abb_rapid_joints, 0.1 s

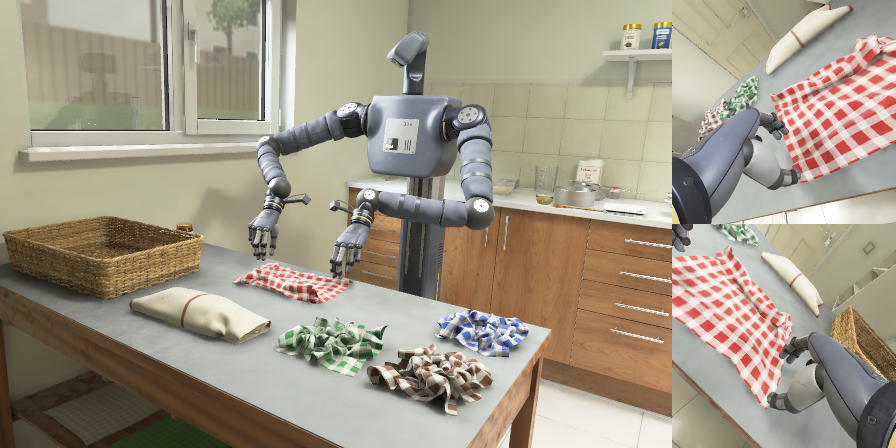R joints 55 55 -86 105 27 -43 59, 538 -215 44, 7 2 -100, 96 27 8, 56, tips 15 11 124, 24 83 126, 6 82 125, -10 40 66, -22 39 59. L joints 37 23 -65 101 3 -83 72, 531 67 45, 8 1 -100, -99 -14 -8, 56, tips 15 -11 124, 24 -82 125, 6 -82 125, -10 -41 66, -21 -39 60. Torso joints 755. Base. Camera 1664 813 463, -81 -55 -21, -57 82 4
T_ROB_R: MoveAbsJ [54.5,55.0,-85.7,104.5,26.9,-42.7,58.6], vmax, fine, tool0;
T_ROB_R: g_MoveTo 56.2;
T_ROB_R: Set_thumb [14.8,11.2,124.4];
T_ROB_R: Set_index [24.0,82.6,125.7];
T_ROB_R: Set_middle [6.1,82.3,125.2];
T_ROB_R: Set_ring [-9.8,40.4,66.0];
T_ROB_R: Set_little [-21.7,39.2,59.1];
T_ROB_L: MoveAbsJ [36.5,22.9,-64.8,101.0,3.0,-83.1,72.2], vmax, fine, tool0;
T_ROB_L: g_MoveTo 55.8;
T_ROB_L: Set_thumb [15.0,-11.4,124.2];
T_ROB_L: Set_index [23.7,-82.3,125.1];
T_ROB_L: Set_middle [6.4,-82.1,125.1];
T_ROB_L: Set_ring [-10.1,-40.5,66.1];
T_ROB_L: Set_little [-21.2,-39.1,59.7];
Set_torso [755.0];
Set_base [0.0,0.0,0.0];

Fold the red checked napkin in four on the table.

T_ROB_R: MoveAbsJ [53.9,54.8,-85.7,104.0,26.3,-42.2,58.9], vmax, fine, tool0;
T_ROB_R: g_MoveTo 56.4;
T_ROB_R: Set_thumb [14.8,11.1,124.4];
T_ROB_R: Set_index [23.9,83.0,126.1];
T_ROB_R: Set_middle [5.7,82.9,125.6];
T_ROB_R: Set_ring [-9.9,40.5,66.1];
T_ROB_R: Set_little [-21.5,39.2,59.2];
T_ROB_L: MoveAbsJ [36.2,22.8,-64.9,100.4,2.6,-82.4,72.4], vmax, fine, tool0;
T_ROB_L: g_MoveTo 56.2;
T_ROB_L: Set_thumb [15.1,-11.5,124.2];
T_ROB_L: Set_index [23.7,-82.4,125.0];
T_ROB_L: Set_middle [6.2,-81.5,125.0];
T_ROB_L: Set_little [-20.7,-39.1,59.2];
